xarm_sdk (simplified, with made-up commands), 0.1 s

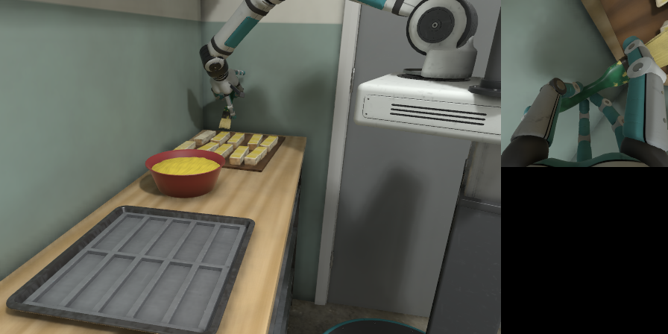R 778 -263 986, 24 -77 -59, 96 30 0, 18, tips 0 -17 147, 89 -29 145, 10 13 146, -11 14 147, -96 -31 142. Base. Camera -24 903 1205, 49 -80 -34, -85 -52 2
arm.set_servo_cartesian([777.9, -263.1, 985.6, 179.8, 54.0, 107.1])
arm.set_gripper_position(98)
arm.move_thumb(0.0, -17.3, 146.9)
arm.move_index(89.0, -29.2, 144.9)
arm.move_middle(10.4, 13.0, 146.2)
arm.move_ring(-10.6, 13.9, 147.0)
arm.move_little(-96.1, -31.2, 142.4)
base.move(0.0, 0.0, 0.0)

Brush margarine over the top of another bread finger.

arm.set_servo_cartesian([775.3, -253.2, 987.3, 180.0, 54.0, 107.7])
arm.set_gripper_position(18)
arm.move_thumb(-1.0, 12.7, 125.9)
arm.move_index(89.8, -29.6, 145.0)
arm.move_middle(11.3, -6.2, 137.0)
arm.move_ring(-8.7, -10.2, 133.9)
arm.move_little(-95.8, -31.2, 142.5)
base.move(-0.1, 0.2, 0.0)
